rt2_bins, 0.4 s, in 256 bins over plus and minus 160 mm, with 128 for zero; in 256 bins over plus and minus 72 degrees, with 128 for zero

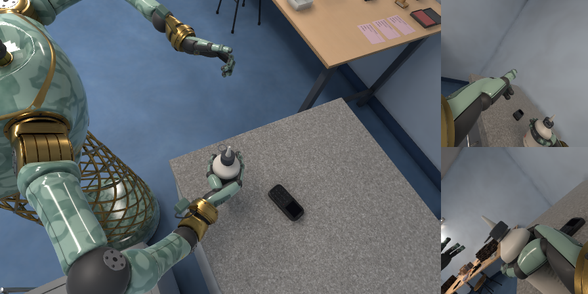R 393 -255 987, 35 94 1, 94 -35 0, 32, tips 12 15 103, 18 69 107, 3 50 103. L 427 -90 1075, -27 -95 -12, -96 27 1, 0, tips 54 -80 67, 20 -68 88, 4 -71 93. Camera 233 -466 1535, 26 39 -88, 91 -42 9

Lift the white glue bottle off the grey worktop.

0 135 187 138 128 128 151 201 128 128 128 128 127 128 128 128 128 127 125 125 127 128 128 255 128 128 128 128 128 128 128 128 128
